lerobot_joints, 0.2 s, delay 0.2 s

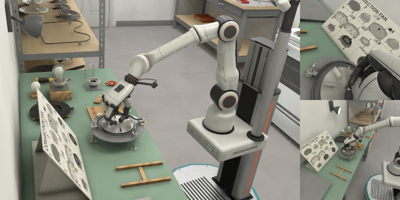R joints 15 4 115 29 35 -66, 623 -54 84, 4 2 -100, 97 24 5, 4, tips 24 47 155, 26 82 157, 9 63 91, -15 60 81, -31 59 74. Torso joints 385. Base. Camera 1146 1112 919, -44 -76 -48, -88 47 8
{"j1.pos": 14.8, "j2.pos": 4.2, "j3.pos": 115.1, "j4.pos": 29.3, "j5.pos": 35.4, "j6.pos": -66.1, "grip.pos": 3, "thumb_x.pos": 24.4, "thumb_y.pos": 47.1, "thumb_z.pos": 155.0, "index_x.pos": 26.0, "index_y.pos": 82.2, "index_z.pos": 157.3, "middle_x.pos": 9.4, "middle_y.pos": 63.4, "middle_z.pos": 91.3, "ring_x.pos": -14.5, "ring_y.pos": 60.0, "ring_z.pos": 81.4, "little_x.pos": -30.8, "little_y.pos": 58.8, "little_z.pos": 73.8, "t1.pos": 384.6, "forward.pos": 0.0, "left.pos": 0.0, "turn_left.pos": 0.0}

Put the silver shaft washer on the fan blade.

{"j1.pos": 14.8, "j2.pos": 4.2, "j3.pos": 115.2, "j4.pos": 29.4, "j5.pos": 35.4, "j6.pos": -66.2, "grip.pos": 7, "thumb_x.pos": 24.3, "thumb_y.pos": 42.5, "thumb_z.pos": 154.8, "index_x.pos": 25.8, "index_y.pos": 85.7, "index_z.pos": 157.3, "middle_x.pos": 9.4, "middle_y.pos": 62.7, "middle_z.pos": 91.7, "ring_x.pos": -14.7, "ring_y.pos": 59.7, "ring_z.pos": 81.6, "little_x.pos": -30.3, "little_y.pos": 58.7, "little_z.pos": 73.7, "t1.pos": 384.6, "forward.pos": -0.1, "left.pos": 0.1, "turn_left.pos": 0.0}
